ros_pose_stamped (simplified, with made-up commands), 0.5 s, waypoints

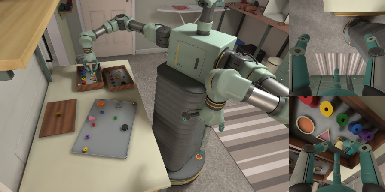R 328 -639 66, 1 0 -100, -46 -89 0, 35, tips 0 -24 147, 24 14 147, -22 13 147. L 363 268 241, 0 0 -100, 0 -100 0, 142, tips 0 82 147, 71 -41 147, -71 -41 147. Base. Camera 802 388 764, -53 -53 -66, -72 69 3
right_pose: {position: {x: 0.3278, y: -0.6389, z: 0.0660}, orientation: {x: -0.971, y: 0.237, z: -0.005, w: 0.001}}
right_gripper: {position: 0.0352}
right_thumb: {thumb_x: 0.0000, thumb_y: -0.0242, thumb_z: 0.1467}
right_index: {index_x: 0.0239, index_y: 0.0138, index_z: 0.1468}
right_middle: {middle_x: -0.0216, middle_y: 0.0126, middle_z: 0.1467}
left_pose: {position: {x: 0.3632, y: 0.2682, z: 0.2405}, orientation: {x: -1.000, y: 0.000, z: 0.001, w: 0.000}}
left_gripper: {position: 0.1421}
left_thumb: {thumb_x: 0.0000, thumb_y: 0.0820, thumb_z: 0.1466}
left_index: {index_x: 0.0711, index_y: -0.0410, index_z: 0.1465}
left_middle: {middle_x: -0.0711, middle_y: -0.0410, middle_z: 0.1465}
base: {forward: 0.0000, left: 0.0000, turn_left: 0.000}

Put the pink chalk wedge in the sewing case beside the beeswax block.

right_pose: {position: {x: 0.3944, y: -0.5344, z: 0.0866}, orientation: {x: -0.980, y: 0.200, z: -0.003, w: -0.001}}
right_gripper: {position: 0.0226}
right_thumb: {thumb_x: 0.0000, thumb_y: -0.0200, thumb_z: 0.1452}
right_index: {index_x: 0.0154, index_y: 0.0088, index_z: 0.1446}
right_middle: {middle_x: -0.0153, middle_y: 0.0093, middle_z: 0.1445}
left_pose: {position: {x: 0.3637, y: 0.2685, z: 0.2403}, orientation: {x: -1.000, y: 0.000, z: 0.000, w: 0.000}}
base: {forward: -0.0001, left: 0.0000, turn_left: 0.000}
